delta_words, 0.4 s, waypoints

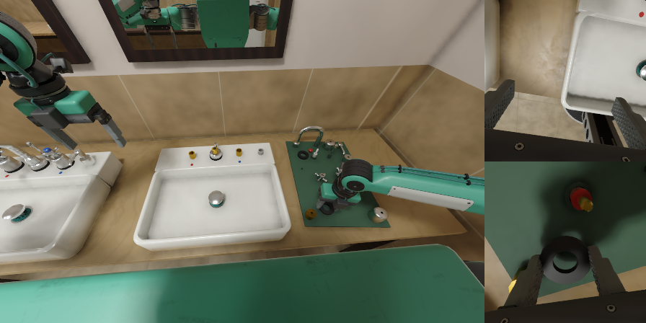R 324 584 260, 1 100 0, 98 -1 -18, 51. L -361 278 289, -1 100 0, 100 1 8, 110. Base. Camera 629, 0 77 64, 100 0 0

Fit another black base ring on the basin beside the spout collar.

R left 31 up 64 away 12 tipaway 0 close 10 L right 0 B500500500
